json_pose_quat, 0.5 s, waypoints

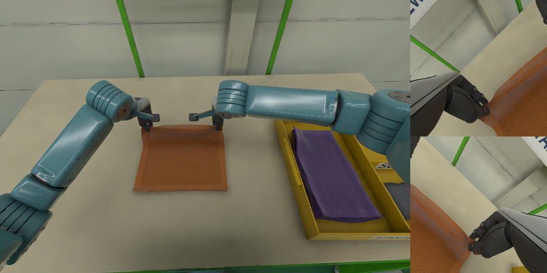R 562 -83 81, 1 0 -100, 100 -7 1, 0, tips 16 35 125, 24 51 126, 4 49 125. L 576 141 82, 1 0 -100, -100 6 -1, 2, tips 17 -33 125, 23 -49 125, 4 -51 125. Base. Head -5 52. Camera 144 -6 555, 62 -5 -79, -8 -100 0
{"right": {"position": [0.562, -0.083, 0.081], "rotation": [0.002, 0.730, 0.683, 0.003], "gripper": 0.000, "thumb": [0.016, 0.035, 0.125], "index": [0.024, 0.051, 0.126], "middle": [0.004, 0.049, 0.125]}, "left": {"position": [0.576, 0.141, 0.082], "rotation": [0.002, -0.684, 0.729, -0.004], "gripper": 0.002, "thumb": [0.017, -0.033, 0.125], "index": [0.023, -0.049, 0.125], "middle": [0.004, -0.051, 0.125]}, "base": [0.000, 0.000, 0.000], "head": [-0.085, 0.905]}

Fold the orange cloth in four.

{"right": {"position": [0.550, -0.081, 0.094], "rotation": [0.001, 0.731, 0.683, 0.000], "thumb": [0.017, 0.053, 0.119], "index": [0.020, 0.038, 0.120], "middle": [0.004, 0.044, 0.122]}, "left": {"position": [0.564, 0.142, 0.094], "rotation": [0.000, -0.684, 0.729, -0.002], "gripper": 0.000, "thumb": [0.017, -0.052, 0.119], "index": [0.020, -0.038, 0.120], "middle": [0.005, -0.044, 0.122]}, "head": [-0.083, 0.906]}
